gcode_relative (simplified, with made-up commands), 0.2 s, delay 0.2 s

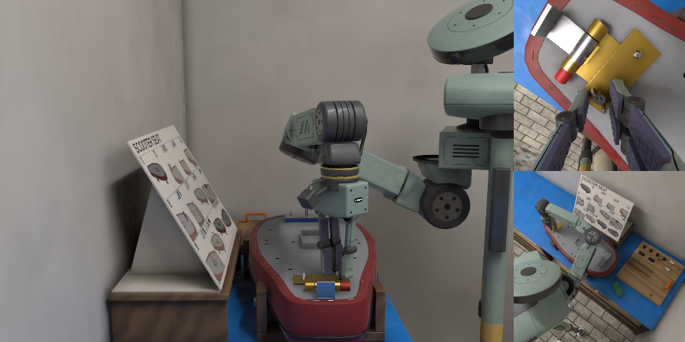R 354 464 148, 0 0 -100, 86 -51 0, 23. Base. Camera 134 1349 451, 38 -91 -15, -92 -38 -2

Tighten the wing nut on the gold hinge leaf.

G4 P0
